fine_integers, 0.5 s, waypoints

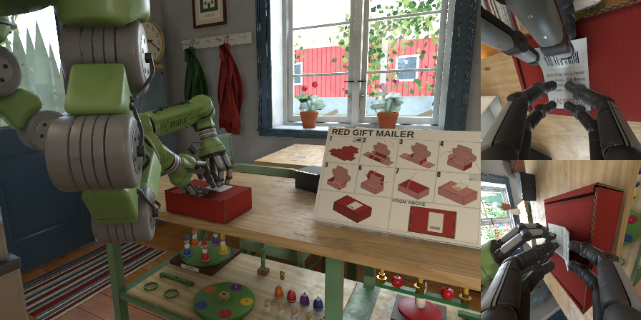R 551 -12 111, 83 -1 -56, -56 1 -83, 22, tips 18 -18 146, 18 19 147, -18 18 147, -18 -18 146. L 631 -20 93, -9 -29 -95, 20 93 -31, 11, tips 19 13 146, 18 -14 147, -18 -15 147, -18 13 146. Base. Camera -280 -665 403, 83 51 -21, 52 -85 -3
55072,-1159,11105,-16143,16485,-8715,2171,1841,-1846,14650,1842,1925,14658,-1842,1841,14672,-1842,-1838,14642,63126,-1978,9303,-3289,-30325,4703,1124,1868,1306,14641,1842,-1418,14671,-1842,-1463,14655,-1842,1297,14603,0,0,0

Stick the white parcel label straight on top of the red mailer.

54137,-1203,11012,-16153,16504,-8697,2139,1841,-1834,14628,1842,1874,14664,-1842,1827,14676,-1842,-1825,14646,62944,-1954,8228,-3277,-30202,4717,2375,1768,2506,14941,1842,-1449,14681,-1842,-1494,14665,-1842,2411,15006,1,9,6
